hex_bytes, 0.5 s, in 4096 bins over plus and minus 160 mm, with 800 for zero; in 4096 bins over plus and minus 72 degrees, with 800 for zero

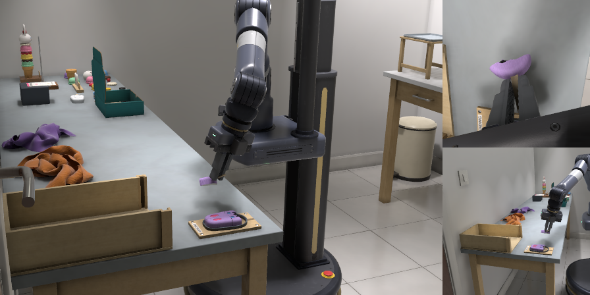R -5 490 1303, -31 95 5, 74 21 64, 9. Base. Camera 1321, 0 31 95, 100 -1 0

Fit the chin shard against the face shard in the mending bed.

4417FE7519CF90E3B9F27800800800
